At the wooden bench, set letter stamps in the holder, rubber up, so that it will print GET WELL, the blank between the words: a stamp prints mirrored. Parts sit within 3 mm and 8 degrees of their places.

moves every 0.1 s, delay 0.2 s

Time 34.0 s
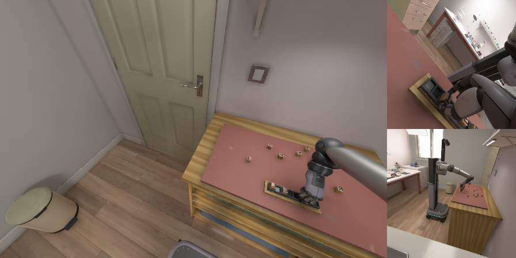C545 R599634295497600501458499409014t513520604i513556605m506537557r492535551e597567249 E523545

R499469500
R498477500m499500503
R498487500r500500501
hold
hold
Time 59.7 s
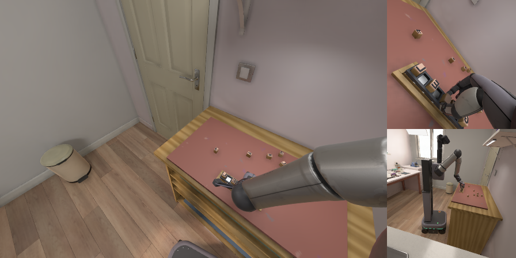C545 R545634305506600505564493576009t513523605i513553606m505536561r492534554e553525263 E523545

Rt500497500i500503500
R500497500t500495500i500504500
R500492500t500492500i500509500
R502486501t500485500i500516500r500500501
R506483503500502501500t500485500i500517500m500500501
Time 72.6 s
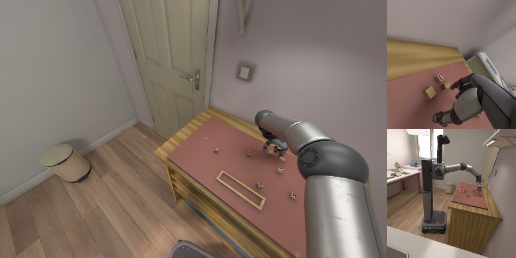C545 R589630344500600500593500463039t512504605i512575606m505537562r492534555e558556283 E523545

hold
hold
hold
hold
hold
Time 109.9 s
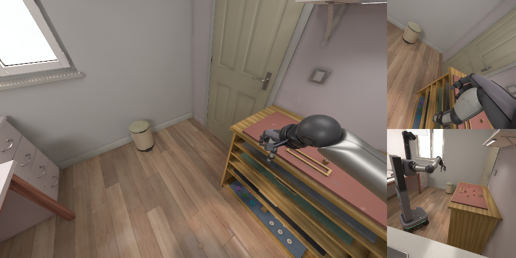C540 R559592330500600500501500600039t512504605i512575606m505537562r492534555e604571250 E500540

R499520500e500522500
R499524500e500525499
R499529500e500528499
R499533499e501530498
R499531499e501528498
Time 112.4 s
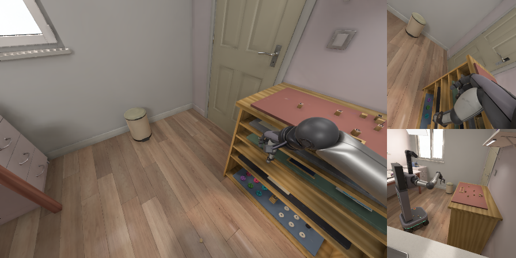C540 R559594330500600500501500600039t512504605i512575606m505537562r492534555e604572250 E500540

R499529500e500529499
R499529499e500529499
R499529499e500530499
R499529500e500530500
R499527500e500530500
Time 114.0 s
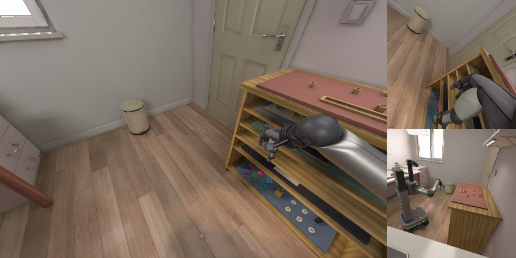C540 R559592330500600500501500600039t512504605i512575606m505537562r492534555e604571250 E500540

R499514499e500515500
R499518500e500519500
R499524500e500523499
R499528500e500527499
R499532500e500530498
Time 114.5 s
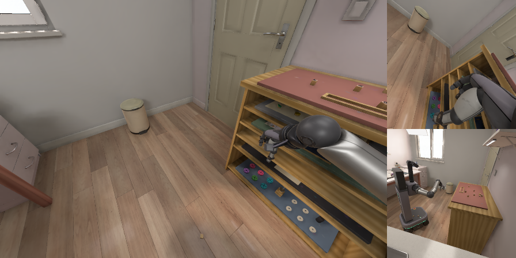C540 R559592330500600500501500600039t512504605i512575606m505537562r492534555e604572250 E500540

R500533500e501531498
R500530500e500529499
R500529500e500529499
R499527500e500529500
R499528500e500529500
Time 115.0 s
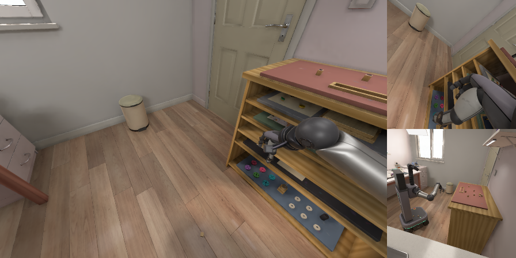C540 R559594330500600500501500600039t512504605i512575606m505537562r492534555e604572249 E500540

R499528499e500529500
R499528499e500528499
R499528500e500528499
R499528500e500529500
R499527500e500529500
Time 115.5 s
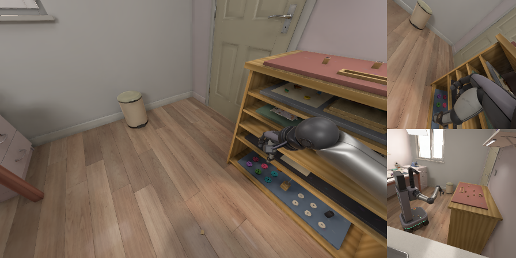C540 R559594330500600500501500600039t512504605i512575606m505537562r492534555e604572249 E500540

R500527500e500529500
R500528500e500529500
R500529500e500529499
R499529500e500529499
R499528500e500529500
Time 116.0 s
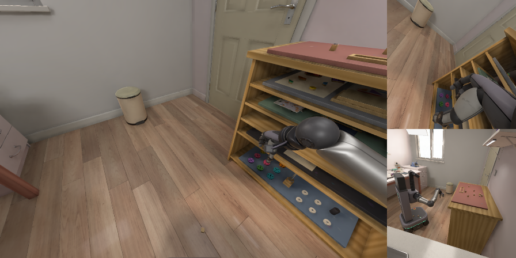C540 R559593330500600500501500600039t512504605i512575606m505537562r492534555e604572250 E500540

R499528500e500529500
R500527500e500529500
R500528500e500529500
R499528500e500529500
R499528500e500529500
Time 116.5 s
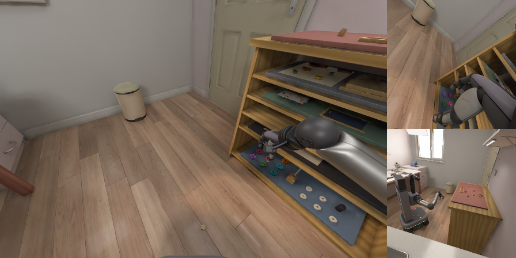C540 R559593330500600500501500600039t512504605i512575606m505537562r492534555e604572249 E500540

R499528500e500529500
R500529500e500529499
R500528499e500529499
R500527499e500529500
R499524500e500528501
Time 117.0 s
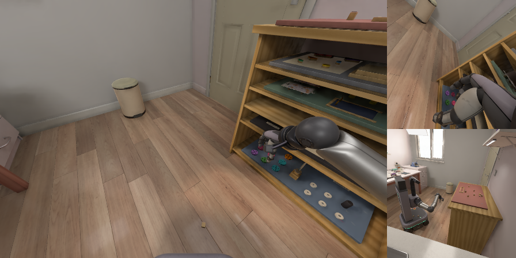C540 R559593330500600500501500600039t512504605i512575606m505537562r492534555e604572250 E500540

R499520500e500526501
R499515500e500520501
R499510500e500512500
hold
hold
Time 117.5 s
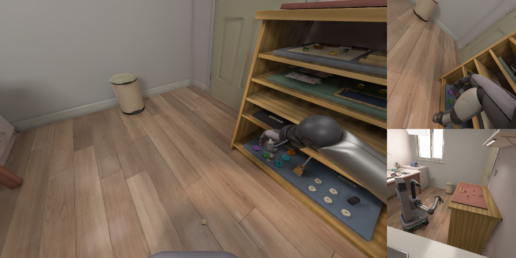C540 R559592330500600500501500600039t512504605i512575606m505537562r492534555e604571250 E500540

hold
hold
R500501500
R497506499499498501500
R493513497498495502500
R488522495497490504500
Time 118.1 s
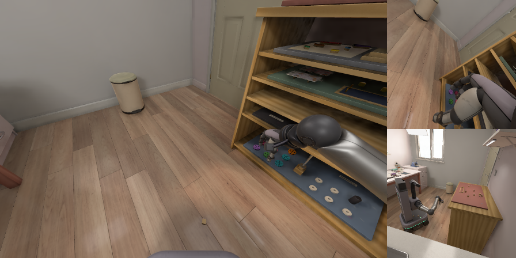C540 R559592330500600500501500600039t512504605i512575606m505537562r492534555e604571250 E500540

R483530494496487505500
R479539493495483506500
R475546492494480507500
R472552491493478509500
R470557490492476510500
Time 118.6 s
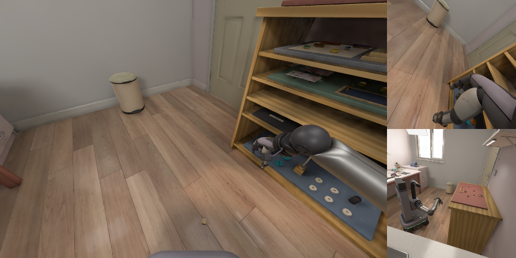C540 R554602328495600495486504599039t512504605i512575606m505537562r492534555e605573249 E500540

R467561489492474511500
R466564488492473511500
R464566488492472511500
R464567488491472511500
R464567489491472511500e483522541
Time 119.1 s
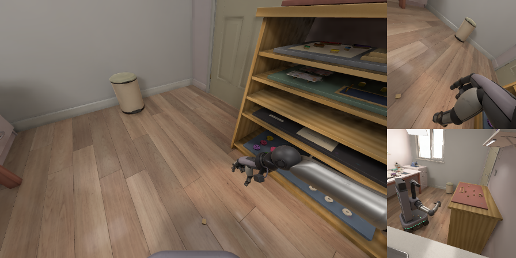C540 R541626323485597480451510587039t512504605i512575606m505537562r492534555e604576252 E500540

R464566489492472511500
R465564489492473511500
R466561489493474510500
R468557489493476510500
R470553490494478509500
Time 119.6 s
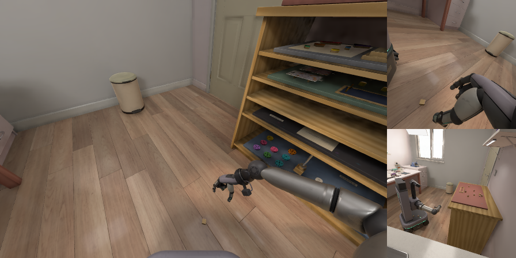C540 R526654318482590461419510558039t512504605i512575606m505537562r492534555e596585270 E500540

R473546491494480508500e464539525
R477540493495483507500
R482530494497487505500
R487522496498491503500
R493512498499495502500
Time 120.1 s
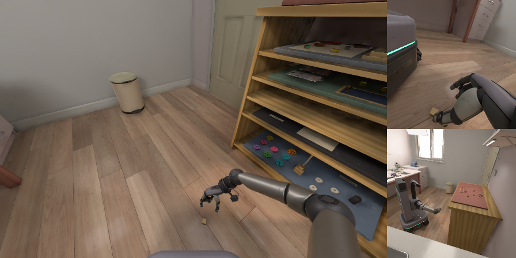C540 R514675314486583447404503529039t512504605i512575606m505537562r492534555e582601283 E500540

hold
R499501500500499500500
hold
hold
hold
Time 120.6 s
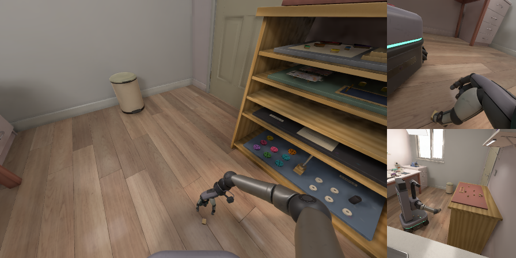C540 R511681313487582444402500521039t512504605i512575606m505537562r492534555e576606286 E500540

hold
hold
R501499500
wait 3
R500508500
R500516500
R500527500500501500500
R500532501
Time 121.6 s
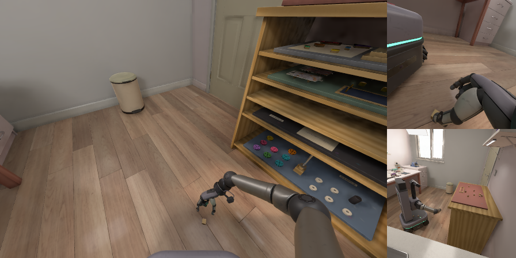C540 R511682313488582444402500521039t512504605i512575606m505537562r492534555e576606286 E500540

R501531501
R500526501
R500517501
hold
hold
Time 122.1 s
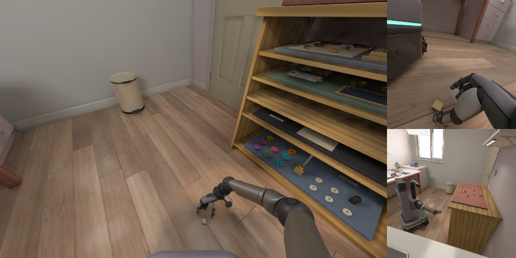C540 R511694313487582444402500522039t512504605i512575606m505537562r492534555e570612286 E500540

hold
hold
R500506497t500507500i500493500
R499513495t500511500i500489500
R499519493t500511500i500490500
R498520493t500509500i500489500
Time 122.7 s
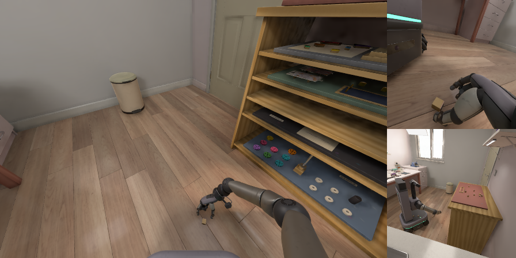C540 R511697313487582444402500522035t512507605i512571606m505537562r492534555e568614286 E500540

R499517494t500509500i500489500
R499513495t500509500i500494500
Rt500501499i500496499
R500503499t501505499i501492498m500500499r500500499
Rt500503500i500497500m500500501r500500501
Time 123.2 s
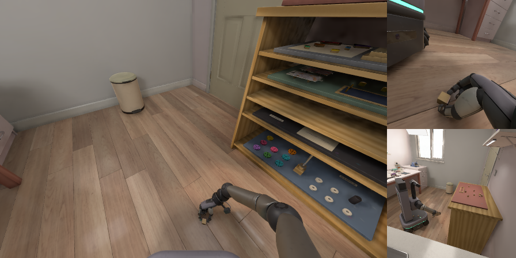C540 R511704310487582444402500522013t512521605i513557606m505536562r492534555e564618285 E500540

Rt500503500i500498500m501500500r500501500
Rt500505499i500496499m500500498r500501498
Ri501495498r500500497
Rt501507498i501493498m500500497r500500498
Ri501494499m500500497r500500498
Rr500500498
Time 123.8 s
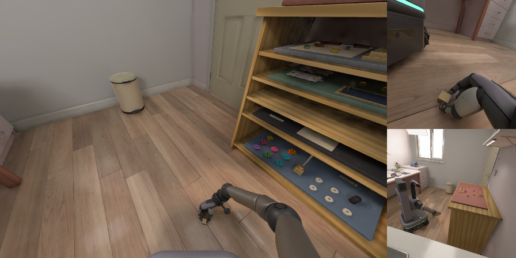C540 R511704310487582444402500522009t513524604i513553605m505536560r492534553e564619285 E500540

Rt500506499m500500497r500500498
Rr500500498
hold
R500497500t500504499i500496499m500501498r500501498
R500492500t500503499i500497499m500501499r500501499e506498498
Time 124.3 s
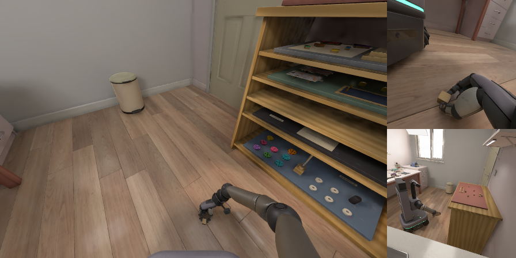C540 R511704310487582444402500522008t513524604i513552605m505537556r492534551e564619285 E500540

R500485500t500502499i500498499m500500501r500500501
R500478500t500502500m500499502
R500473500t500503499m500499502
R500471500t501506499i501495499m500500501
R500473500t501507499i501494499m500501499r500501499
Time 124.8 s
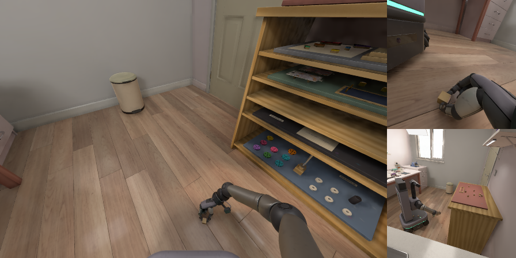C540 R510701310487582444402500522009t513523604i513553605m505537556r492535550e567617284 E500540

R499477500
R500484500i501493498m500500498r500501498
Rt501505499i501494499m500500499
R500496500t500503499i500496499
Ri500497499m500500501r500499501
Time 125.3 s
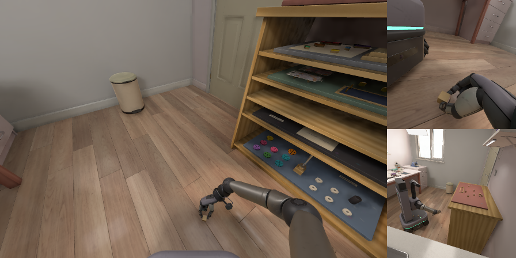C540 R510691310487582444402500522008t513524604i513553605m505537556r492536549e573610285 E500540

Rt500502499i500498499m500500502r500499502
Rt500502500m500500503r500499503
R500499500t500501500m500500503
R502494504502502498500t501505499i501495499
R504487508504505495500t501506499i501494499m500500499
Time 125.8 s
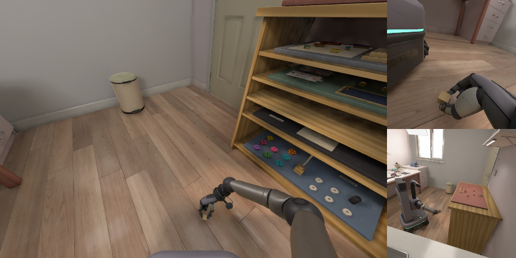C540 R510690310487582444402500522009t513523604i513553605m506537557r492535550e574610285 E500540

R507478515507510491500i501495499r500500499
R509470520510514488500t500505499
R512462526512517485500t500503499i500497499e523458499
R514456530514520482500m500500501e521452499
R515451534516523480500t500502499i500498499r500500501e516447500
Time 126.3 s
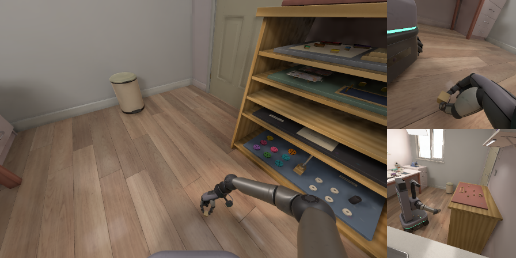C540 R513684314490586451405507531008t513524605i513553605m506537557r492534551e579603285 E500540

R516446537518525479500t500502500m500500502r500500502
R516443539519527478500t500503500
R516441541519528477500t501506499i501494499e498447503
R517441542520528476500t501508498m500500498r500500498
R517441544520529476500t501506499
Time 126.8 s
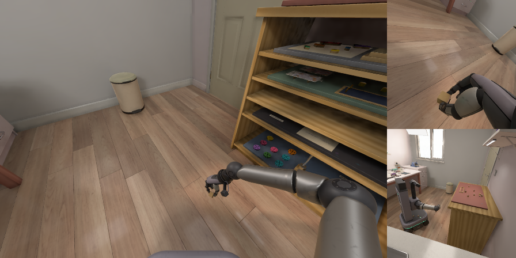C540 R520664329505596473425521563009t513523605i513553605m506537559r492534552e585581285 E500540

R517442543521528476500t500504499i500495499
R516443542520527477500t500503499i500496499
R515447539519526478500t500503499i500497499r500500501e472474513
R514451536517524480500t500502499i500498499m500500501e470480514
R512457532515521482500t500502500m500500502r500500502
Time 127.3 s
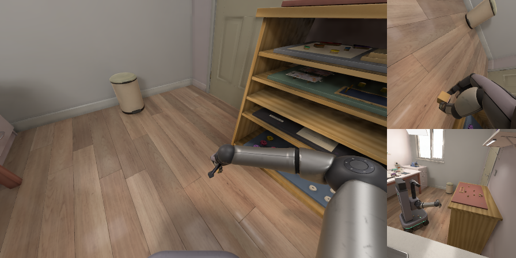C540 R528641348532595493464519591009t513524605i513553605m506537557r492534550e579564289 E500540

R510463527513518484500
R508471521510514488500t500504499i500496499
R506480515507510491500t500505499
R503488509t500504499r500500499
R501494504502502497500
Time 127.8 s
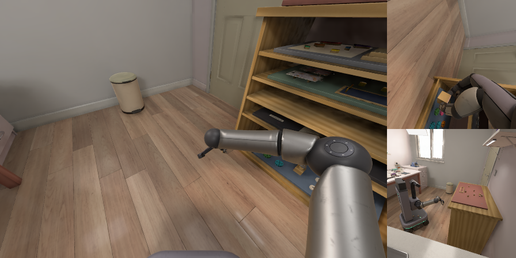C540 R534622361554584499496504600009t513523605i513553605m506537559r492534552e567556294 E500540

Ri500497499
hold
Rr500500501
Ri500496499
R500498500t501505499i501494499m500500499r500500499
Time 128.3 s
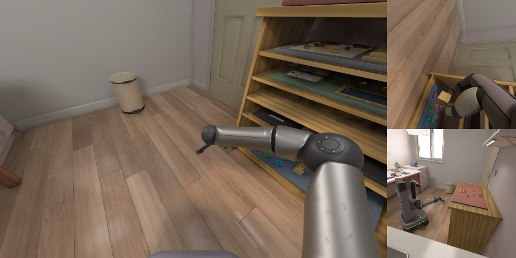C540 R535619363557582500501500600009t513524604i513553605m506537559r492534551e564555295 E500540

R500495500t501506499m500500498e501497500
R500491500e501493500
R500486499t500504499i501496499e500488500
R499482499t500503499e500483500
R499476499i500497499m500500501r500500501e500478500
R499472500t500502499i500498499e500474500
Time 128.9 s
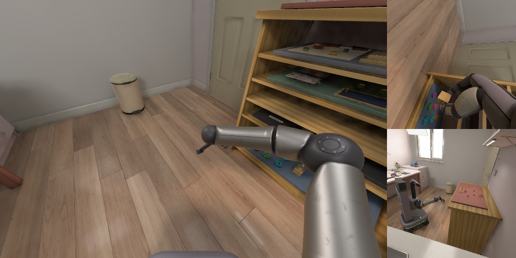C540 R535619363557582500500500600009t513524605i513553605m506537557r492534551e564556295 E500540

R500468500t500502500m500500502r500500502e500471499
R500469500e500472499
R500472500t500505499i500496499e500474500
R500473499t500507499i500495499r500500499e500474500
R499474499m500500498e500474500
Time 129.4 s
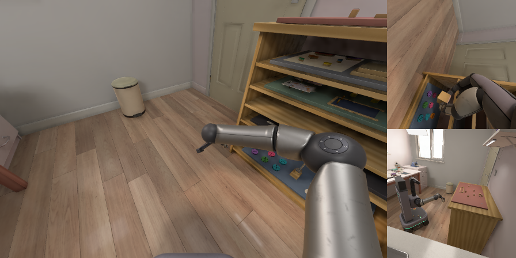C540 R535618363557582500500500600009t513523605i513553605m506537559r492534552e565555294 E500540

R499473499r500500498e500474500
R499473500t501504499i501495499e500474500
R500473500t500503499i500496499e500474500
R500474500m499500500e500474500
R500473500t500503499i500497499m499500501r500500501e500474500
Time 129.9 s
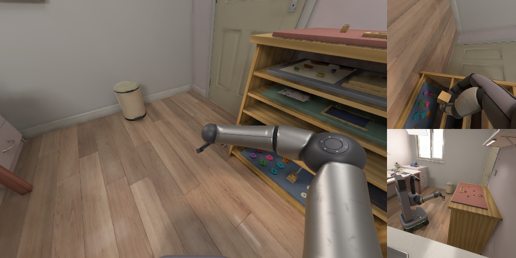C540 R535617363557582500500500600008t513524605i513553605m506537557r492534551e565555294 E500540

R499473499e500474500
R499473499t500502499m500500502r500500502e500474500
R499474499i500498500e500474500
R500473500t500502500e500474500
R500473500t500504499i500496499e500474500
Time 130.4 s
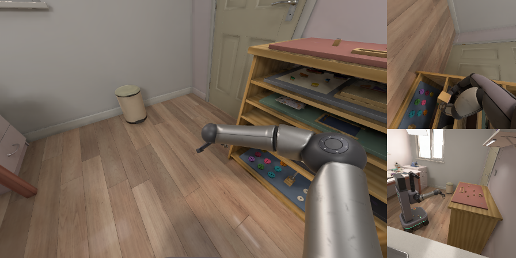C540 R535618363557582500500500600009t513523604i513553605m505537558r492534552e565555294 E500540

R500474500i501496499e500474500
R499473500e500474500
R499473499t500503500e500474500
R499472499i500497499e500474500
R500474499e500474500
